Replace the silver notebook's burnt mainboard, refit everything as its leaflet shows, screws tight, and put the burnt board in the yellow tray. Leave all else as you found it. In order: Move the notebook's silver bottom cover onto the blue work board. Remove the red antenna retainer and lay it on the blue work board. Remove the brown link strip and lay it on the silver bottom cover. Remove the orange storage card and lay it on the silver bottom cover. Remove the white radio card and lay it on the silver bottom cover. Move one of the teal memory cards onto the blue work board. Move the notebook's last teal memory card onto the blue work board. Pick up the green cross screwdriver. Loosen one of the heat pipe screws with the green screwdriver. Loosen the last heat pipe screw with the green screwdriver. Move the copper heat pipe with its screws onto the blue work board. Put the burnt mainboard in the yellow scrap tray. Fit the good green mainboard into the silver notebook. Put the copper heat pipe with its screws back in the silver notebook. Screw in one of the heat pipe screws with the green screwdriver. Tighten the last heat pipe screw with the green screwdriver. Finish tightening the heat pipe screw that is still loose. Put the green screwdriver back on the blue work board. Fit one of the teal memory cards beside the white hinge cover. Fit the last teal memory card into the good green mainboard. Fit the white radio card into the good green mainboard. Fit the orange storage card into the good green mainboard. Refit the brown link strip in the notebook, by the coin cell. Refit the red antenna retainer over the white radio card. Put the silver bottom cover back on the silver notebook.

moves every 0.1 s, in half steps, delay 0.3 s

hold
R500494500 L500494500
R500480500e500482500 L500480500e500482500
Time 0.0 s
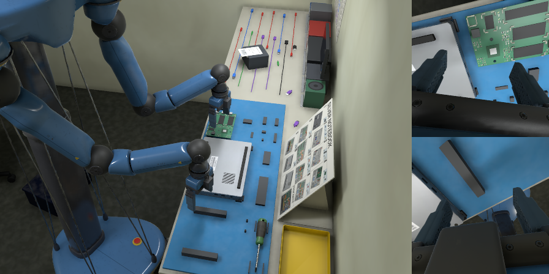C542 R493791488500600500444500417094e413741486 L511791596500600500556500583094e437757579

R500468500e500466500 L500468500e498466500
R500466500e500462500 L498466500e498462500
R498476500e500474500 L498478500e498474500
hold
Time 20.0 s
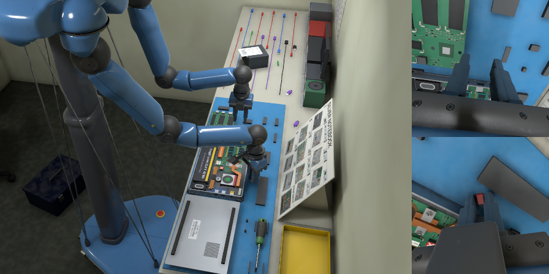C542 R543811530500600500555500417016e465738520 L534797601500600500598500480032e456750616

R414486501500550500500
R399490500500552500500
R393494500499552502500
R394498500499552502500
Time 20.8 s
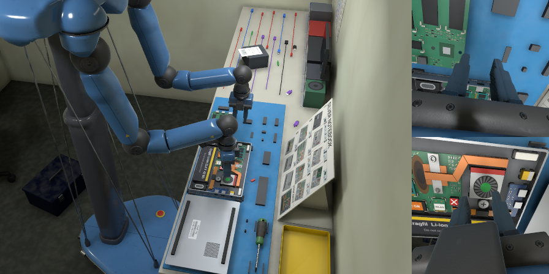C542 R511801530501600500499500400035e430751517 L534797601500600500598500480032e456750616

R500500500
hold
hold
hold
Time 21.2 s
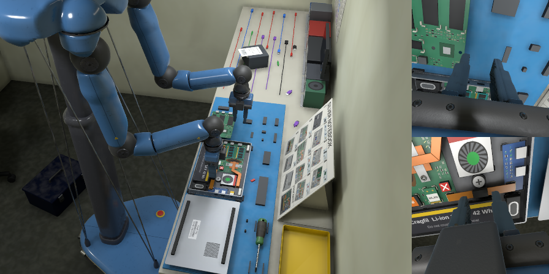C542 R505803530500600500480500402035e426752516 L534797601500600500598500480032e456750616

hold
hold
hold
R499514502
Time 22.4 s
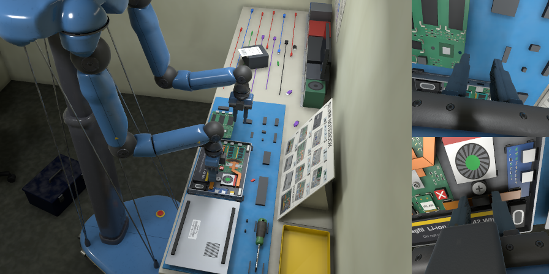C542 R505809530500600500480500402035e426752516 L534797601500600500598500480032e456750616

hold
hold
hold
hold
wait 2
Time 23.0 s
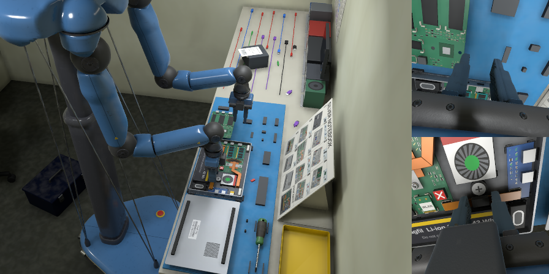C542 R504809530500600500480500402026e426752516 L534797601500600500598500480032e456750616

hold
R500496500
R500494500
R500488500
R499482502
R499478502
R498472495
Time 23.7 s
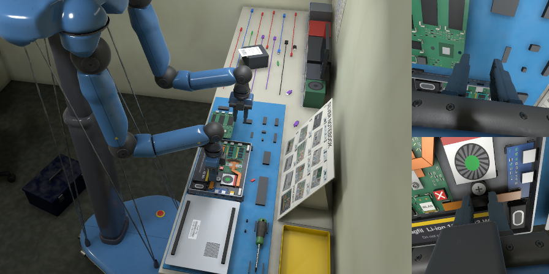C542 R505808530500600500480500402025e426752516 L534797601500600500598500480032e456750616

R490476474
R480486447
R470494425
R464496414
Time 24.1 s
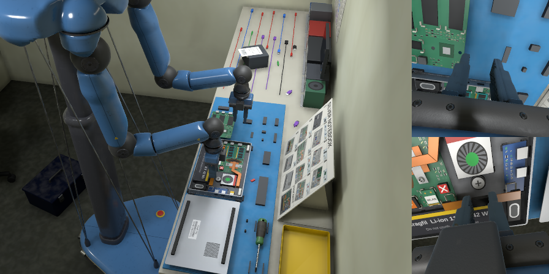C542 R504803528500600500480500402025e425752516 L534797601500600500598500480032e456750616

R462498408
R464500409
R464502409
R465504412
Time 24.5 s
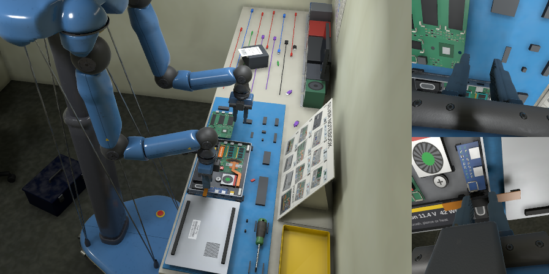C542 R498802513500600501480501402025e419753515 L534797601500600500598500480032e456750616

R470506425
R478510442
R486516467
R496518489
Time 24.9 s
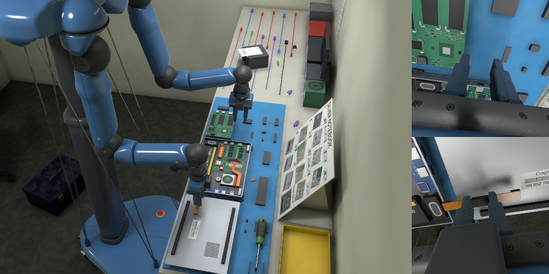C542 R489803492500600501480501402025e413753515 L534797601500600500598500480032e456750616

R500516500
R502510501
R500506500
hold
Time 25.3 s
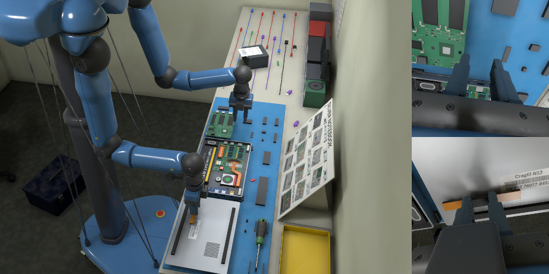C542 R488806487500600500480500402025e413753516 L534797601500600500598500480032e456750616

hold
R500500500500500500514
R500500500500500500509
hold
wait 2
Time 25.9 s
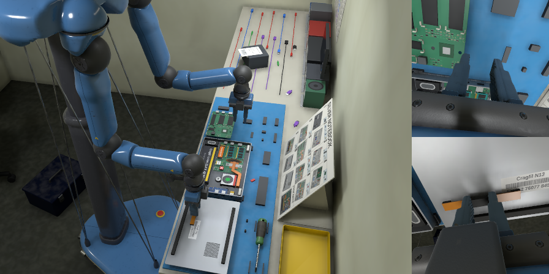C542 R488807487500600500480500402025e413752516 L534797601500600500598500480032e456750616

hold
R500498500
R500490500
R500482504500500500540
R506482529502500505540
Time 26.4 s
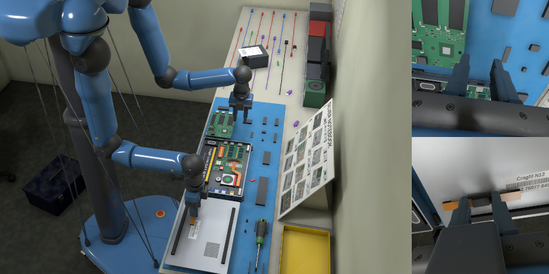C542 R488807487500600500480500402034e413753516 L534797601500600500598500480032e456750616

R515488559501500512540
R522490582502500514540
R527492596504500515530
R528492598504500515500
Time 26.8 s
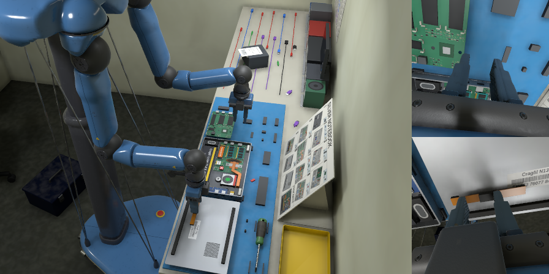C542 R489804492497600501480500402047e414753515 L534797601500600500598500480032e456750616

R527492600505500513500
R527494600504500511500
R526496602504500511500
R526496602507500510500
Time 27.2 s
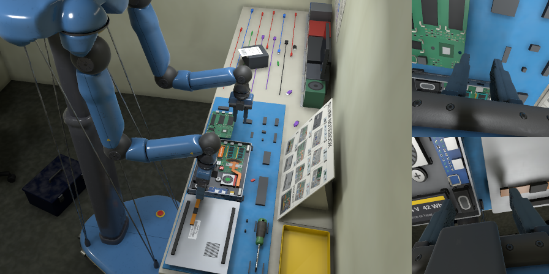C542 R495802515485599503480500402084e424752514 L534797601500600500598500480032e456750616

R529496601507500508500
R529496601506500511500
R529498601504500515500
R529500601503500519500
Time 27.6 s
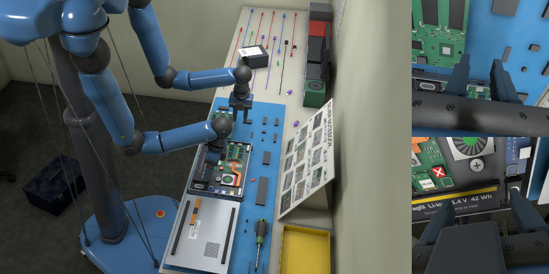C542 R501801537478597505480501402084e436750518 L534797601500600500598500480032e456750616

R528502598502500521500
R523502585503500519500
R517504565505500513500
R508502535504502506500
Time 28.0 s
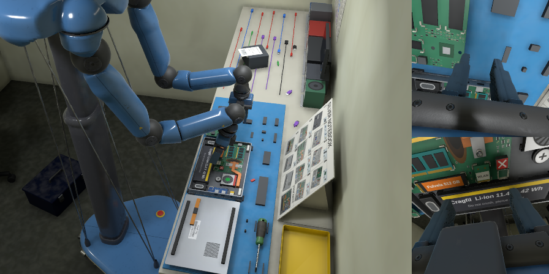C542 R506802557467594506481500402084e448746525 L534797601500600500598500480032e456750616

hold
hold
hold
R502500501
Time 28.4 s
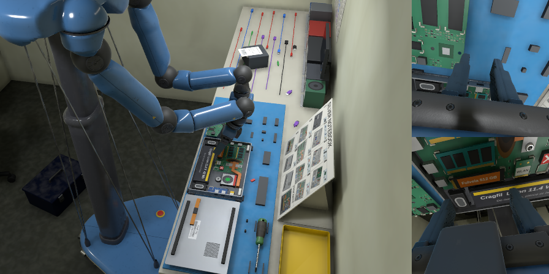C542 R509802568459591508480499402084e460739533 L534797601500600500598500480032e456750616

hold
R502508501
R500524500
R500530500
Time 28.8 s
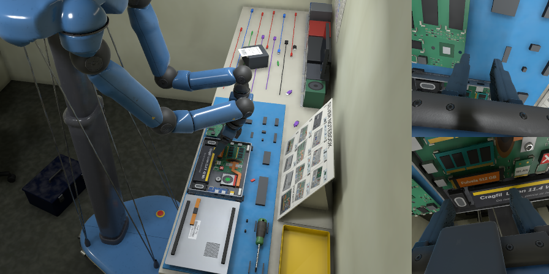C542 R509802568459591508480500402084e460739533 L534797601500600500598500480032e456750616

R500526500
R500516500500500500500
R500510500
hold
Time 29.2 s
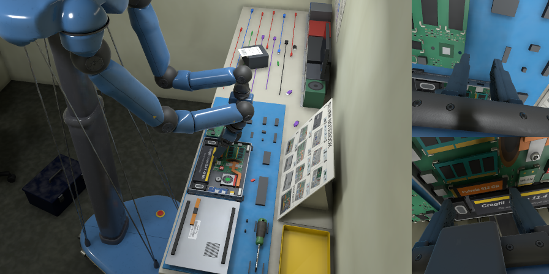C542 R510807568459591508480500402084e461738533 L534797601500600500598500480032e456750616

hold
R500500500500500500487
hold
hold
hold
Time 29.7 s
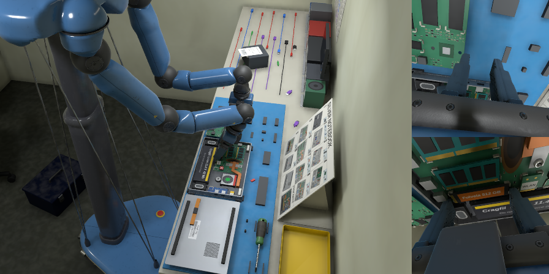C542 R510809568459591508480500402084e462738533 L534797601500600500598500480032e456750616

R500500500
hold
hold
hold
R499498502
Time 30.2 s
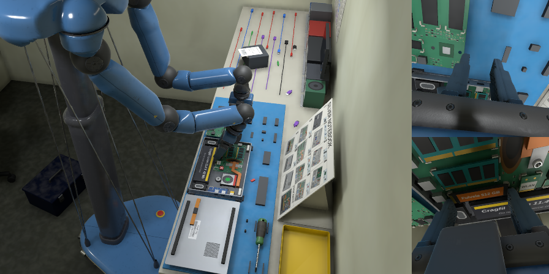C542 R510809568459591508480500402079e462738533 L534797601500600500598500480032e456750616

R499494502
R499490502
R500486500
R498480499
R498474495500498500500
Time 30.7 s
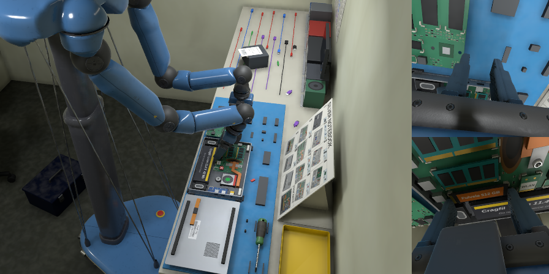C542 R510809568459591508480500402079e462738533 L534797601500600500598500480032e456750616

R497480468501488498500
R493488438500478496500
R488494411501474487500
R484496399505472478500
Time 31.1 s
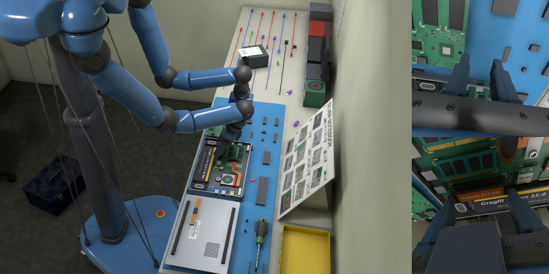C542 R510805568459591508481500402079e461739533 L534797601500600500598500480032e456750616

R484498394504472477500
R485498392498472479500
R485500392493472486500
R486500395491474491500
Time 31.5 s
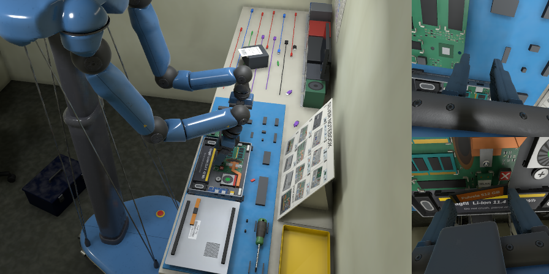C542 R508803550467594504499504400079e450745525 L534797601500600500598500480032e456750616

R488500396488474497500
R487500393488472501500
R485500392488472508500
R485500392491472511500
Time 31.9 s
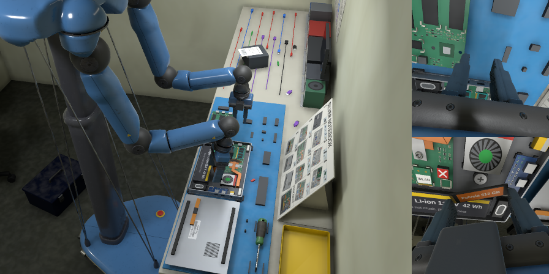C542 R504802524479598494522499402079e437750517 L534797601500600500598500480032e456750616

R487500393493472515500
R489502394494472517500
R490502392497472516500
R488502391499472513500
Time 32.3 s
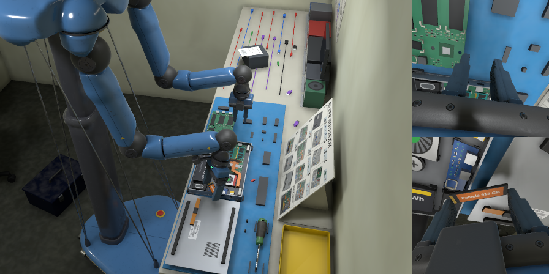C542 R501802500476596483542495410079e436750513 L534797601500600500598500480032e456750616

R488502391499472508500
R488502396496472505500
R489504412494472504500
R492506430496474505500
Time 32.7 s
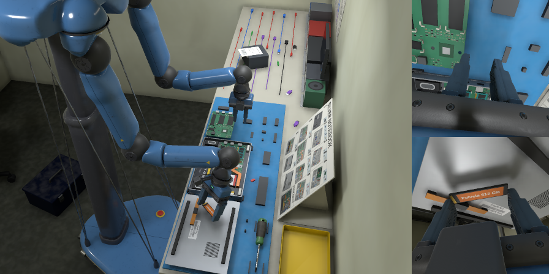C542 R498803480470593478558499419079e438750510 L534797601500600500598500480032e456750616

R496512461497484503500
R500518489
R500516500
R500510500
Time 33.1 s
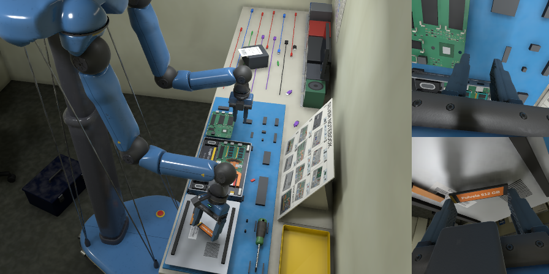C542 R496804461472591470573500432079e438750506 L534797601500600500598500480032e456750616

R500506500
hold
R500500500
hold
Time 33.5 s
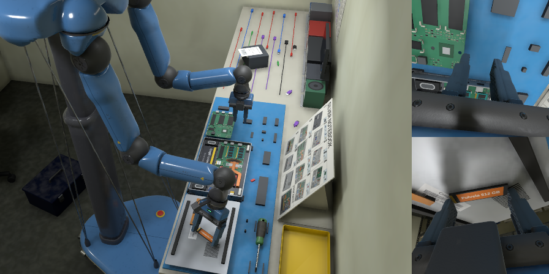C542 R496807459472591468575500434079e438750506 L534797601500600500598500480032e456750616

hold
hold
R500500500500500500514
R500500500500500500505
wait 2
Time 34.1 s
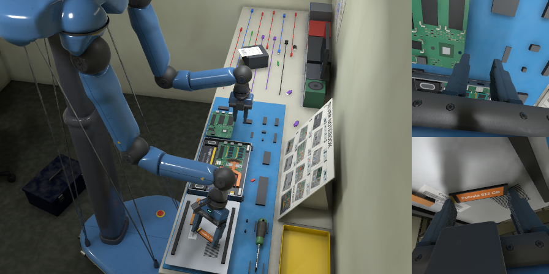C542 R496807459472591468575500434079e438750506 L534797601500600500598500480032e456750616

hold
hold
R500492500
R500478500
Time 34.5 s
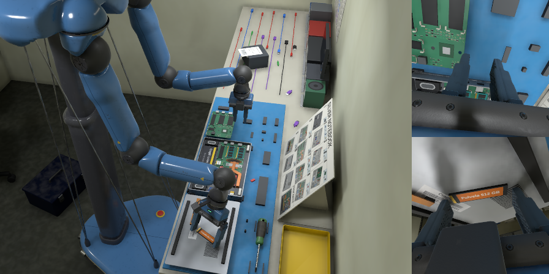C542 R496807459472591468575500434085e438750506 L534797601500600500598500480032e456750616

R502472516501506498460
R504480544502518496460
R509490572502528495460
R512494591502530495471
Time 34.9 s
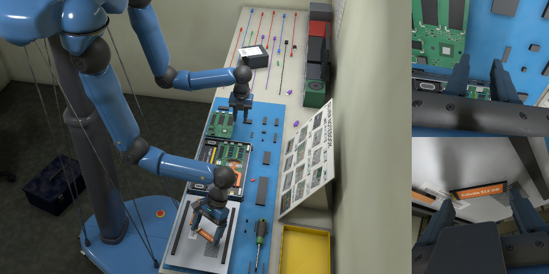C542 R496805459472591468575500434084e438750506 L534797601500600500598500480032e456750616

R512494600503530493500
R511494602501530487500
R512496600501530483500
R512498600503532479500
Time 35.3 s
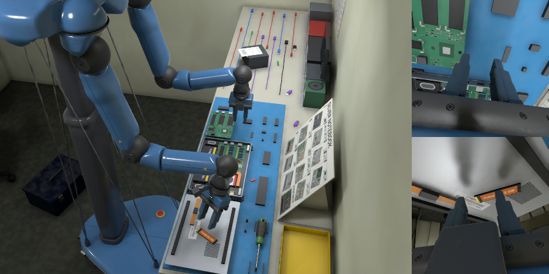C542 R498802473471592474562498422044e438750509 L534797601500600500598500480032e456750616

R513498602506532483500
R513498602508530486500
R514498601511530490500
R514500601513530495500
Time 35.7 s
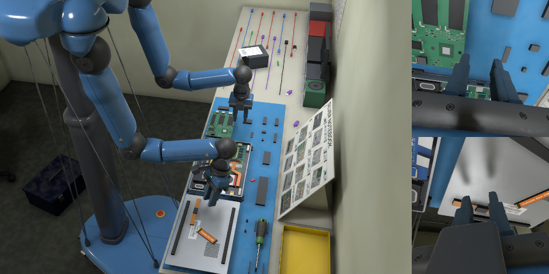C542 R500801495477595481542492410026e434751513 L534797601500600500598500480032e456750616

R513500602512530499500
R515500603512530503500
R515502603510530507500
R514504601508530512500
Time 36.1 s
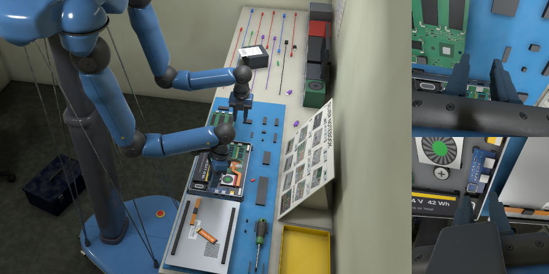C542 R503801520481598494517497402026e436750517 L534797601500600500598500480032e456750616

R513504594504532520500
R511506577500532524500
R507504552497524521500
R503502521
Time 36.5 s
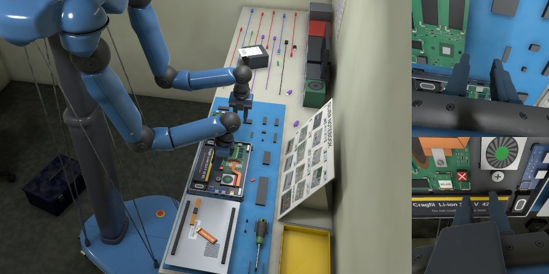C542 R506802542473596504494502400026e446747522 L534797601500600500598500480032e456750616

hold
hold
hold
R500498500
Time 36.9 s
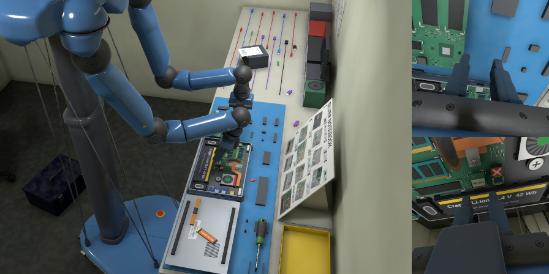C542 R508803551463593506481499402026e452744525 L534797601500600500598500480032e456750616

R502502501
R502516501
R500528500
R500528500
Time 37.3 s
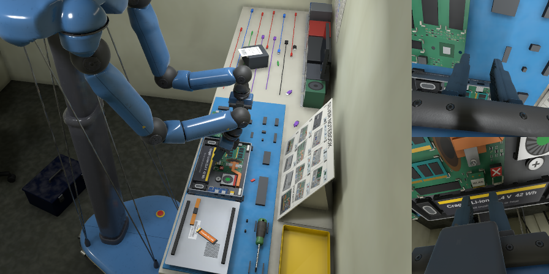C542 R507802551463593507481500402026e452744525 L534797601500600500598500480032e456750616

R500522500
R500512500
R500506500
hold
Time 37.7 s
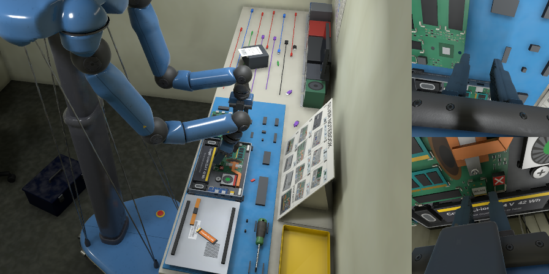C542 R508807551463593507481500402026e453744525 L534797601500600500598500480032e456750616

hold
R498500499500500500486
hold
hold
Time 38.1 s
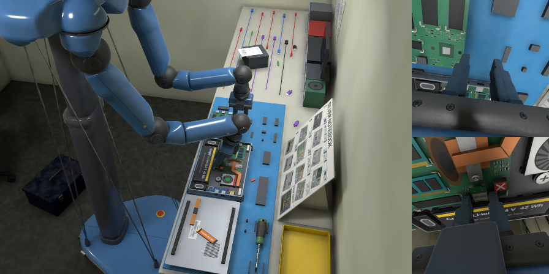C542 R508809551463593507481500402026e453744525 L534797601500600500598500480032e456750616

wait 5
R499498502
R499494502
R499490502
R500486500
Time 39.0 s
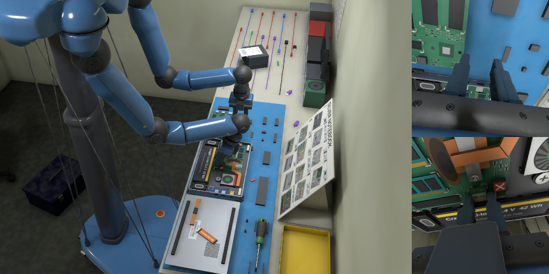C542 R508809551463593507481499402021e453744525 L534797601500600500598500480032e456750616

R500478500
R501474494501498498500
R500480467502480490500
R499488434503462484500
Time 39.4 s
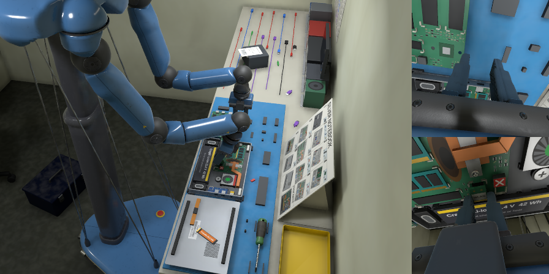C542 R508807551463593507481500402021e453744525 L534797601500600500598500480032e456750616

R499494410501456483500
R500496394498454486500
R499498390494452493500
R501498391491452500500
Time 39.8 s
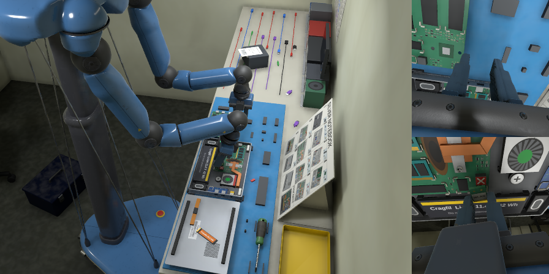C542 R508803542471596503500503400021e448746522 L534797601500600500598500480032e456750616

R503500392490452507500
R502502389491452509500
R502502389493452510500
R502502393495452511500
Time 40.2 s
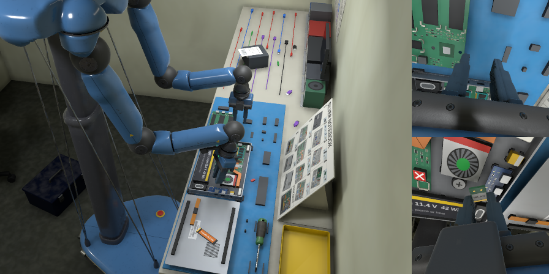C542 R508803518476597490535499406021e443749517 L534797601500600500598500480032e456750616

R503504407496452509500
R502508428495456506500
R500514461494472504500
R501518487497490501500
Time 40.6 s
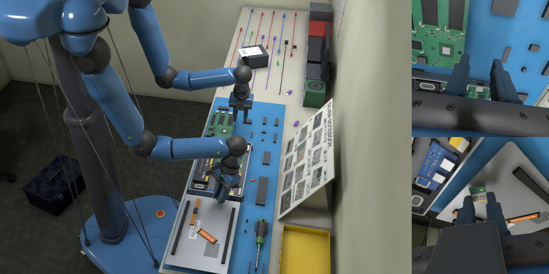C542 R508804492475594476569500428021e443748512 L534797601500600500598500480032e456750616

R500516500
R502510501
hold
R500502500
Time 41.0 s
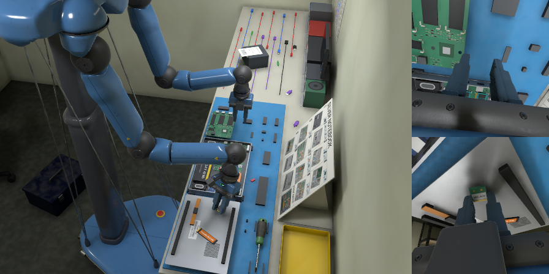C542 R508807487476593471578500437021e443748512 L534797601500600500598500480032e456750616

hold
hold
R500500500500500500515 L492498470
R500500500500500500505 L482498439
L472506417
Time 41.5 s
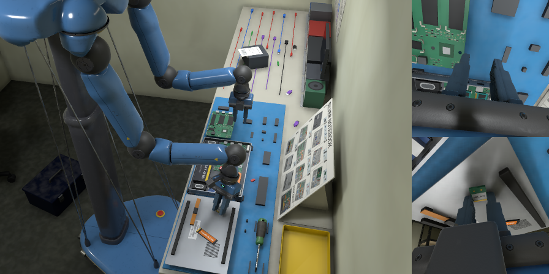C542 R509807487477593471578500437021e443748512 L534797601500600500598500480032e456750616

L468514406
L465520403
L468522406
L475522420
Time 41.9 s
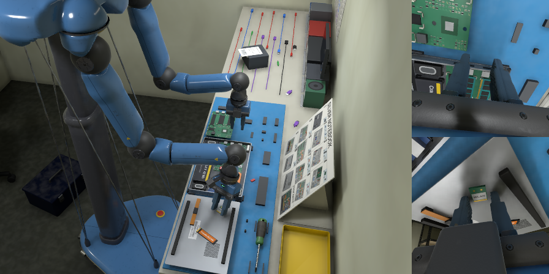C542 R509807487477593471578500437026e443748512 L529798587500600501598500480032e455750614

R500498500 L481520441
R500484500 L490514469
R503472497500498500516 L496504489
R521474483508490497500
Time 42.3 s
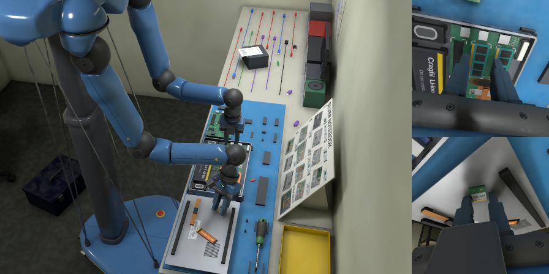C542 R509807487477593471578500437026e443748512 L523802569500600501598500480032e454750610

R543482464518482495500
R559490448520478494500
R567496438520476494500
R573498436519474491500
